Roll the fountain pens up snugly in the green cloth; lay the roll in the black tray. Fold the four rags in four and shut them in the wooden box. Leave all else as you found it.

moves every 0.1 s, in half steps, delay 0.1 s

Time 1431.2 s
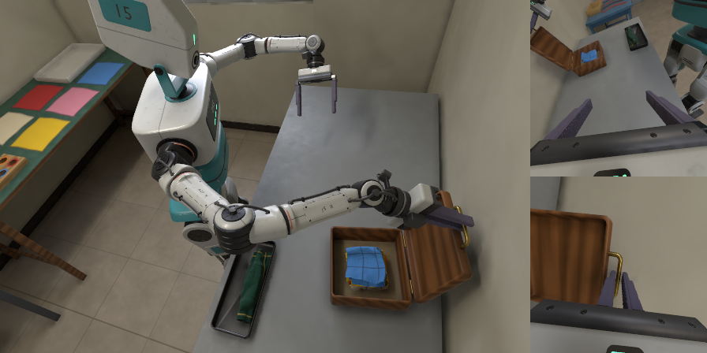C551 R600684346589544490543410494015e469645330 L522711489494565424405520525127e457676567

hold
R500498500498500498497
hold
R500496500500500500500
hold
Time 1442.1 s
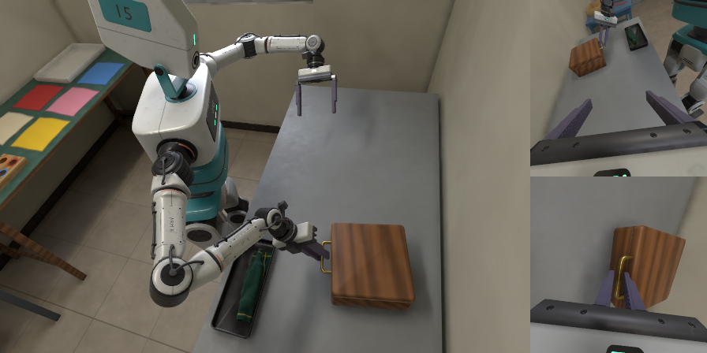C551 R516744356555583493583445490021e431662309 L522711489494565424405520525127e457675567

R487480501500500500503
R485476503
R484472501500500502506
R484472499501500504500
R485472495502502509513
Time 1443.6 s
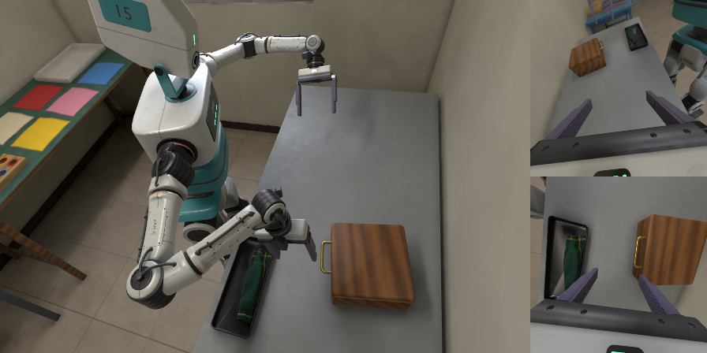C551 R494717345514599499597486481096e421661308 L522711489494564424405520525127e457675567

R454480468504504528500
R452484465506504528510
R453486463506504528500
R451490461504504528508
R455492464503504525500
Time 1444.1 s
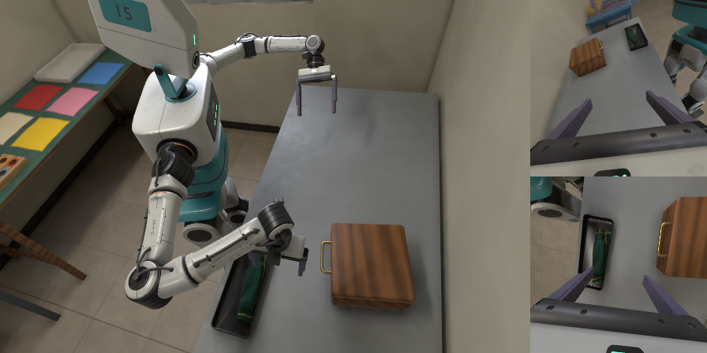C551 R481712335487599504597513478124e420661308 L522711489494564424405520525127e457675567

R460494469504504521504
R470496475503504517500
R479498483501502513500
R490500492
hold
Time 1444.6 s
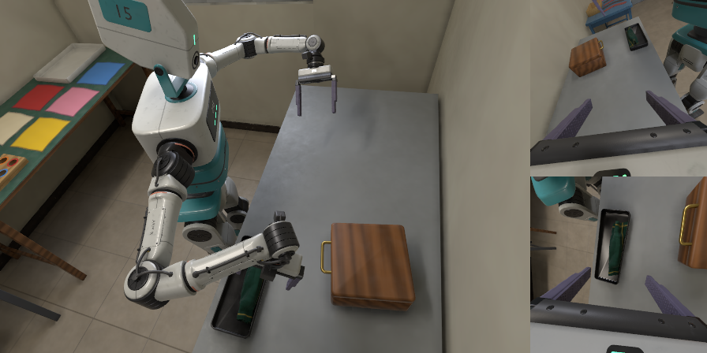C551 R473711328472596507593529476128e420661308 L522711489494565424405520525127e457675567

hold
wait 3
R500502498
hold
hold
hold
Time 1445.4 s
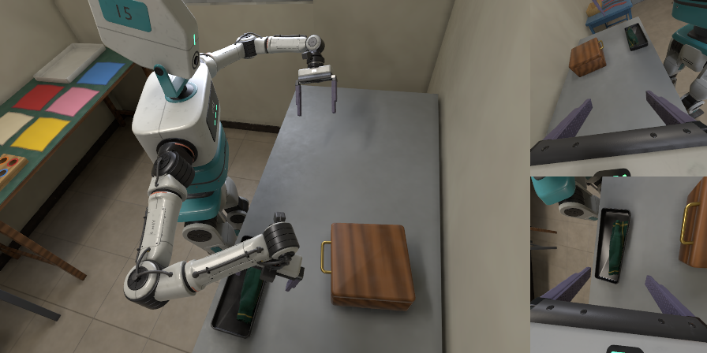C551 R473712328472596507593529476128e420661308 L522711489494565424405520525127e457675567

hold
hold
hold
hold
hold
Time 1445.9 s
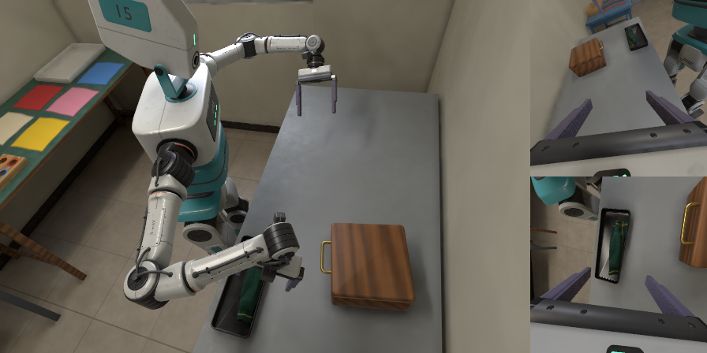C551 R473712328472596507593529476128e420661308 L522711489494565424405520525127e457675567

hold
hold
hold
hold
hold
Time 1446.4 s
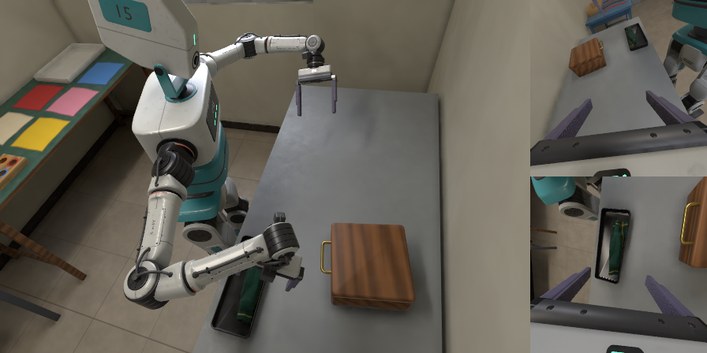C551 R473712328472596507593529476128e420661308 L522711489494565424405520525127e457675567

done
